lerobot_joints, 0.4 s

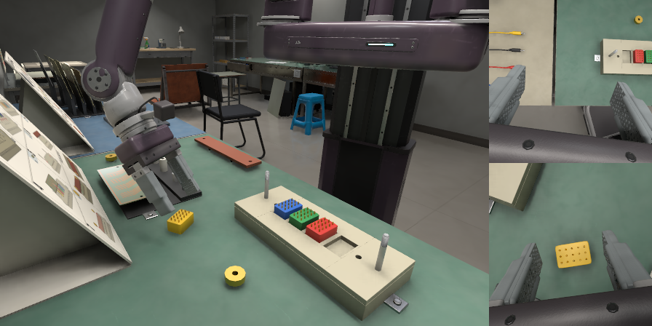R joints 9 62 33 62 43 47 30, 460 -137 64, -14 53 -83, 97 26 0, 68. L joints 63 -5 32 119 54 45 50, 301 378 352, 53 -23 -82, -40 -92 -1, 94. Torso joints 886. Base. Camera 749 232 324, -73 -56 -39, -62 79 2
{"right_j1.pos": 8.9, "right_j2.pos": 62.1, "right_j3.pos": 32.6, "right_j4.pos": 61.8, "right_j5.pos": 43.4, "right_j6.pos": 47.3, "right_j7.pos": 29.6, "right_grip.pos": 72, "left_j1.pos": 63.2, "left_j2.pos": -4.8, "left_j3.pos": 32.3, "left_j4.pos": 119.2, "left_j5.pos": 54.2, "left_j6.pos": 45.4, "left_j7.pos": 49.7, "left_grip.pos": 100, "t1.pos": 885.5, "forward.pos": 0.0, "left.pos": 0.0, "turn_left.pos": 0.0}

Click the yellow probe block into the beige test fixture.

{"right_j1.pos": 8.8, "right_j2.pos": 66.1, "right_j3.pos": 32.1, "right_j4.pos": 59.0, "right_j5.pos": 43.9, "right_j6.pos": 46.8, "right_j7.pos": 29.1, "right_grip.pos": 72, "left_j1.pos": 63.1, "left_j2.pos": -4.8, "left_j3.pos": 32.3, "left_j4.pos": 119.2, "left_j5.pos": 54.2, "left_j6.pos": 45.4, "left_j7.pos": 49.7, "left_grip.pos": 100, "t1.pos": 885.5, "forward.pos": -0.1, "left.pos": 0.0, "turn_left.pos": 0.0}
